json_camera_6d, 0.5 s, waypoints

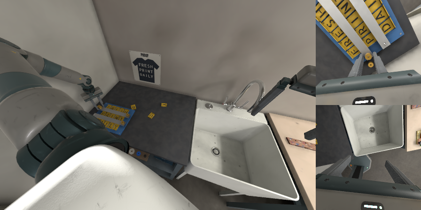R 392 55 337, 0 67 75, 78 47 -42, 128. L -475 15 867, 0 67 74, -73 51 -46, 35. Base. Head 39 48. Camera 704, 0 -66 -75
{"right": {"position": [0.392, 0.055, 0.337], "rotation": [0.630, -0.579, 0.518, 0.777, 0.470, -0.419], "gripper": 0.128}, "left": {"position": [-0.475, 0.015, 0.867], "rotation": [0.688, 0.539, -0.486, -0.726, 0.512, -0.460], "gripper": 0.035}, "base": [0.000, 0.000, 0.000], "head": [0.680, 0.840]}

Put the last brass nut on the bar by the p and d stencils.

{"right": {"position": [0.392, 0.055, 0.336], "rotation": [0.629, -0.579, 0.518, 0.777, 0.470, -0.419], "gripper": 0.128}, "left": {"position": [-0.493, -0.018, 0.855], "rotation": [0.850, 0.405, -0.337, -0.526, 0.630, -0.571], "gripper": 0.038}, "base": [0.000, 0.000, 0.000], "head": [0.680, 0.840]}
